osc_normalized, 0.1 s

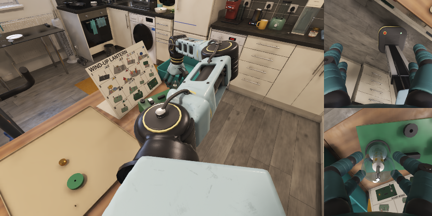R 73 -758 145, 0 0 -100, 81 59 0, 47, tips 19 -32 131, 19 32 131, -19 31 131, -19 -31 131. L 328 226 345, 0 0 -100, 0 -100 0, 112, tips 19 66 131, 19 -66 131, -19 -66 131, -19 66 131. Base. Head -83 44. Camera 61 -83 622, 9 -71 -69, -99 -12 0

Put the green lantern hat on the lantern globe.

[0.000, 0.000, 0.000, 0.000, 0.000, 0.000, 0.06, 0.000, 0.000, 0.000, 0.000, -0.007, 0.000, 0.000, 0.000, 0.000, 0.000, 0.000, 0.000, 0.000, 0.000, 0.000, 0.000, 0.000, 0.000, -1.00, 0.000, 0.000, 0.000, 0.000, 0.000, 0.000, 0.000, 0.000, 0.000, 0.000, 0.000, 0.000, 0.000, 0.000, 0.000, 0.000, 0.000]
